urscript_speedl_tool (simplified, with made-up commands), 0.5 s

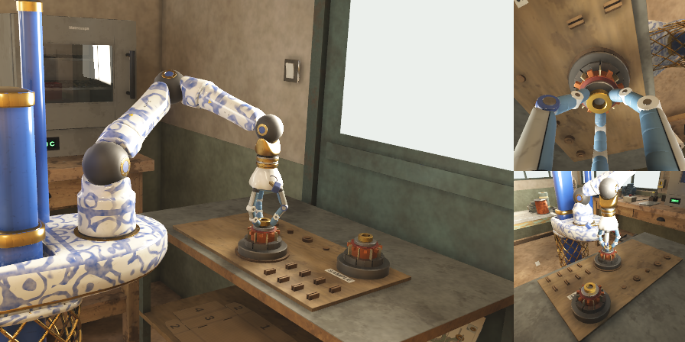R 41 477 1478, -1 100 0, -97 -1 23, 34, tips 0 -25 147, 21 13 146, -21 14 147. Base. Camera 583, 1 23 97, 100 -5 0

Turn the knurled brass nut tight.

speedl(in_tool([0.000, 0.000, -0.001, 0.02, 0.01, -1.88]), a=5)
rq_move(176)
set_thumb([0.000, -0.015, 0.002])
set_index([0.012, 0.006, 0.002])
set_middle([-0.014, 0.010, 0.003])
set_base([0.000, 0.000, 0.000])
